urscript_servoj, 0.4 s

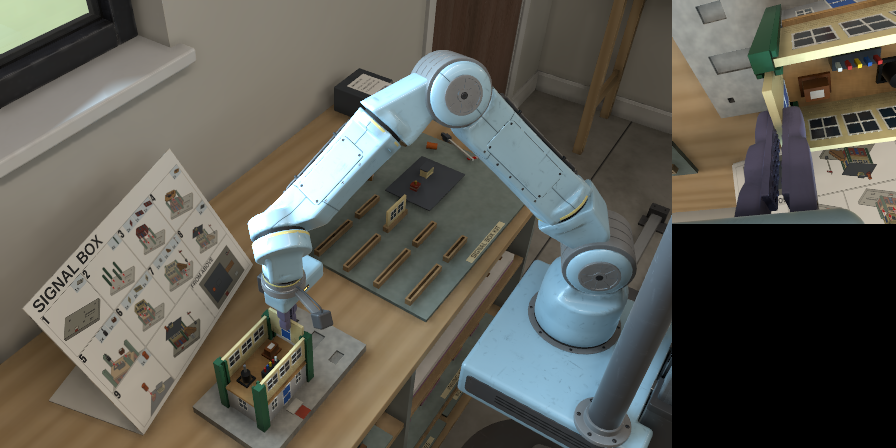R joints -24 38 33 96 -43 62 50, 430 381 153, 0 -1 -100, 0 100 -1, 4. Torso joints 543. Base. Camera -74 943 1062, 43 -60 -68, -82 -58 0
servoj([-0.4152, 0.6716, 0.5824, 1.6808, -0.7430, 1.0888, 0.8780])
rq_move(242)
set_torso([0.543])
set_base([0.000, 0.000, 0.0000])

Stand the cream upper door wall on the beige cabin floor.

servoj([-0.4251, 0.6979, 0.5664, 1.6978, -0.7479, 1.0391, 0.9105])
rq_move(255)
